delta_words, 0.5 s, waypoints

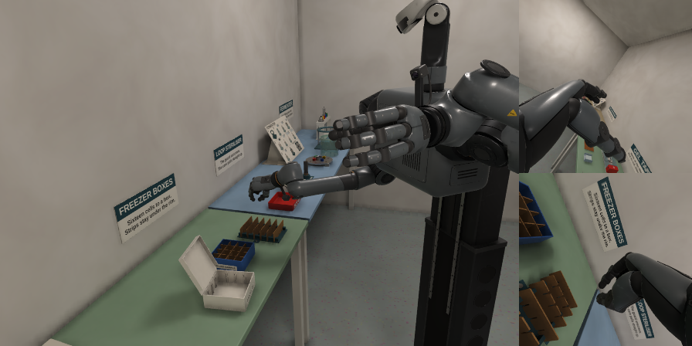R -53 584 1344, -22 80 55, -95 -30 5, 1, tips 17 33 124, 25 59 125, 6 44 75, -13 40 67. L 107 122 488, -98 17 6, 10 24 96, 96, tips 17 13 122, 29 -106 123, 6 -107 125, -18 -107 121. Camera 757, -2 33 94, 100 7 0

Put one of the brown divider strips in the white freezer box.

R right 41 down 10 away 8 tipnear 28 cw 34 tipleft 7 open 1t500499500i500500500m500499500r500500501 L right 0
